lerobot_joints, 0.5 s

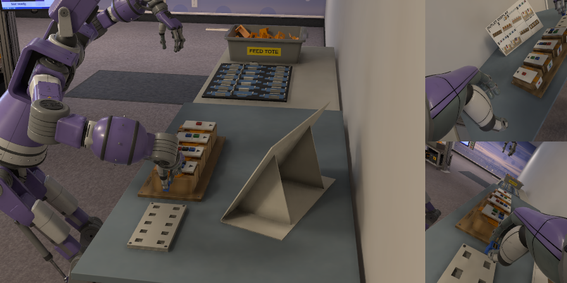R joints 92 84 -77 85 139 -75 -87, 407 -382 105, -5 22 -97, 25 95 20, 13, tips 15 34 124, 24 62 125, 7 62 125, -10 43 56. L joints 86 87 -29 108 109 -83 -16, 425 358 317, 0 0 -100, -77 64 0, 48, tips 15 -15 125, 24 -78 125, 6 -79 125, -10 -40 67. Torso joints 403. Base. Camera 441 -1828 843, 6 92 -39, 100 -7 0
{"right_j1.pos": 91.5, "right_j2.pos": 84.1, "right_j3.pos": -77.2, "right_j4.pos": 84.5, "right_j5.pos": 139.5, "right_j6.pos": -74.6, "right_j7.pos": -87.4, "right_grip.pos": 13, "right_thumb_x.pos": 15.2, "right_thumb_y.pos": 34.1, "right_thumb_z.pos": 123.8, "right_index_x.pos": 24.0, "right_index_y.pos": 61.8, "right_index_z.pos": 125.1, "right_middle_x.pos": 6.6, "right_middle_y.pos": 62.0, "right_middle_z.pos": 125.1, "right_ring_x.pos": -9.9, "right_ring_y.pos": 42.8, "right_ring_z.pos": 55.7, "left_j1.pos": 86.5, "left_j2.pos": 86.7, "left_j3.pos": -28.5, "left_j4.pos": 107.6, "left_j5.pos": 108.6, "left_j6.pos": -83.2, "left_j7.pos": -15.9, "left_grip.pos": 50, "left_thumb_x.pos": 14.6, "left_thumb_y.pos": -15.1, "left_thumb_z.pos": 124.7, "left_index_x.pos": 23.7, "left_index_y.pos": -78.4, "left_index_z.pos": 125.2, "left_middle_x.pos": 6.2, "left_middle_y.pos": -78.6, "left_middle_z.pos": 125.2, "left_ring_x.pos": -10.0, "left_ring_y.pos": -40.1, "left_ring_z.pos": 66.6, "t1.pos": 403.2, "forward.pos": 0.0, "left.pos": 0.0, "turn_left.pos": 0.0}

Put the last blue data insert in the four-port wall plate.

{"right_j1.pos": 98.3, "right_j2.pos": 79.8, "right_j3.pos": -81.7, "right_j4.pos": 99.7, "right_j5.pos": 139.9, "right_j6.pos": -63.0, "right_j7.pos": -71.0, "right_grip.pos": 1, "right_thumb_x.pos": 15.4, "right_thumb_y.pos": 43.3, "right_thumb_z.pos": 120.9, "right_index_x.pos": 22.6, "right_index_y.pos": 58.0, "right_index_z.pos": 123.6, "right_middle_x.pos": 6.1, "right_middle_y.pos": 57.4, "right_middle_z.pos": 123.6, "right_ring_x.pos": -9.8, "right_ring_y.pos": 42.8, "right_ring_z.pos": 55.6, "left_j1.pos": 86.4, "left_j2.pos": 86.8, "left_j3.pos": -28.5, "left_j4.pos": 107.6, "left_j5.pos": 108.7, "left_j6.pos": -83.1, "left_j7.pos": -15.9, "left_grip.pos": 50, "left_thumb_x.pos": 14.5, "left_thumb_y.pos": -15.2, "left_thumb_z.pos": 124.7, "left_index_x.pos": 23.8, "left_index_y.pos": -78.6, "left_index_z.pos": 125.2, "left_middle_x.pos": 6.3, "left_middle_y.pos": -78.6, "left_middle_z.pos": 125.2, "left_ring_x.pos": -10.0, "left_ring_y.pos": -40.1, "left_ring_z.pos": 66.7, "t1.pos": 403.4, "forward.pos": 0.0, "left.pos": 0.0, "turn_left.pos": 0.0}
